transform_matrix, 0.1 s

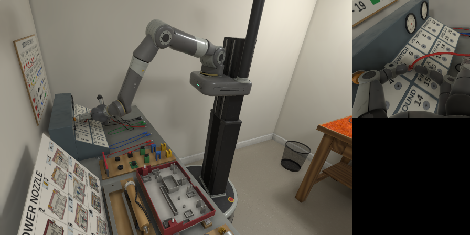R 783 -22 116, 72 -54 -44, -69 -65 -32, 16, tips 0 -21 158, 30 123 159, 0 18 160, -30 123 158. Base. Camera 566 1036 609, -26 -87 -43, -96 26 6
matrix: 0.116 -0.686 0.718 0.783 -0.536 -0.652 -0.536 -0.022 0.836 -0.322 -0.444 0.116; gripper: 0.016; thumb: 0.000 -0.021 0.158; index: 0.030 0.123 0.159; middle: 0.000 0.018 0.160; ring: -0.030 0.123 0.158
base: 0.000 0.000 0.000

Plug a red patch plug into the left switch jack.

matrix: 0.220 -0.674 0.705 0.784 -0.607 -0.661 -0.442 -0.023 0.764 -0.330 -0.554 0.118; thumb: 0.000 -0.020 0.158; index: 0.030 0.125 0.157; middle: 0.000 0.019 0.160; ring: -0.030 0.125 0.157
